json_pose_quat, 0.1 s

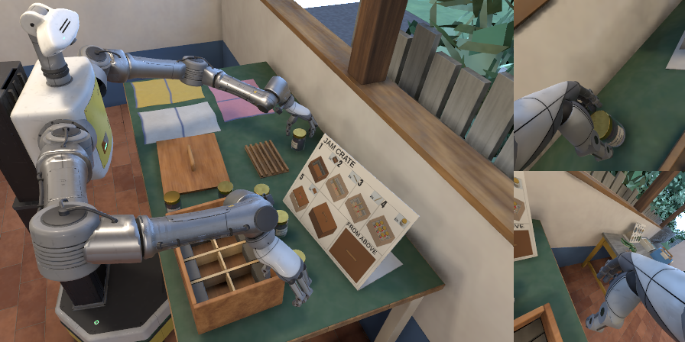R 576 -570 241, -1 0 -100, 69 -72 -1, 77, tips 11 5 134, 25 97 135, 6 97 135, -11 98 131. L 839 186 83, 0 0 -100, -99 16 0, 77, tips 11 -4 134, 25 -97 136, 6 -97 135, -11 -98 131. Base. Camera 405 -1022 1046, 15 72 -68, 98 -19 2
{"right": {"position": [0.576, -0.570, 0.241], "rotation": [0.003, -0.928, -0.372, 0.003], "gripper": 0.077, "thumb": [0.011, 0.005, 0.134], "index": [0.025, 0.097, 0.135], "middle": [0.006, 0.097, 0.135], "ring": [-0.011, 0.098, 0.131]}, "left": {"position": [0.839, 0.186, 0.083], "rotation": [0.000, 0.649, -0.761, 0.001], "gripper": 0.077, "thumb": [0.011, -0.004, 0.134], "index": [0.025, -0.097, 0.136], "middle": [0.006, -0.097, 0.135], "ring": [-0.011, -0.098, 0.131]}, "base": [0.000, 0.000, 0.000]}

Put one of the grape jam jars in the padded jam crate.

{"right": {"gripper": 0.076, "index": [0.025, 0.096, 0.135], "ring": [-0.011, 0.097, 0.131]}, "left": {"gripper": 0.072, "thumb": [0.012, -0.007, 0.134], "index": [0.025, -0.093, 0.136], "middle": [0.006, -0.092, 0.135], "ring": [-0.011, -0.093, 0.131]}}
